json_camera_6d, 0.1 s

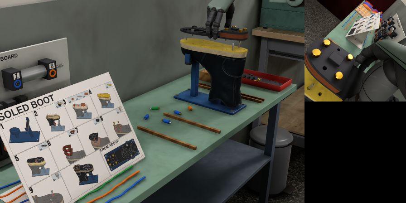R 269 -275 1611, -6 91 41, -66 27 -70, 80, tips 19 7 149, 31 106 150, 9 107 150, -14 52 67. Base. Camera 1453, 0 -93 -38
{"arm": {"position": [0.269, -0.275, 1.611], "rotation": [0.753, 0.305, -0.582, -0.655, 0.273, -0.704], "gripper": 0.080, "thumb": [0.019, 0.007, 0.149], "index": [0.031, 0.106, 0.150], "middle": [0.009, 0.107, 0.150], "ring": [-0.014, 0.052, 0.067]}, "base": [0.000, 0.000, 0.000]}

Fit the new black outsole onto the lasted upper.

{"arm": {"position": [0.275, -0.280, 1.623], "rotation": [0.776, 0.300, -0.555, -0.629, 0.288, -0.722], "gripper": 0.066, "thumb": [0.021, 0.031, 0.148], "index": [0.030, 0.094, 0.150], "middle": [0.008, 0.095, 0.148], "ring": [-0.014, 0.052, 0.068]}, "base": [0.000, 0.000, 0.000]}
